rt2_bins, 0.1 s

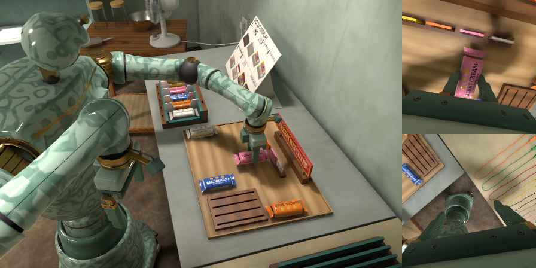R 371 -244 314, 0 0 -100, 0 -100 0, 110. L 623 177 61, 0 0 -100, 35 -94 0, 41. Base. Camera 610 -602 838, -16 73 -66, 98 18 -3

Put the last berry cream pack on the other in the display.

0 128 128 128 128 128 128 0 124 133 145 128 128 128 164 128 128 128
